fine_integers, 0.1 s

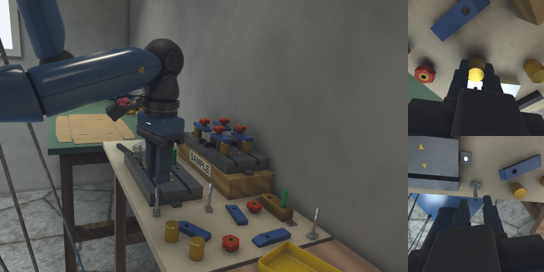R 322 -177 806, 0 0 -100, 26 -97 0, 24. L 479 244 741, 0 1 -100, -72 -70 0, 25. Base. Camera 141 -702 1046, 45 85 -27, 89 -45 8
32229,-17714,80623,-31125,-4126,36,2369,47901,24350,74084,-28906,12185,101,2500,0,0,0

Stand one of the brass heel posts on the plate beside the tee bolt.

32236,-17730,80638,-31125,-4126,39,2370,47855,24270,74855,-28902,12178,96,50,15,5,0
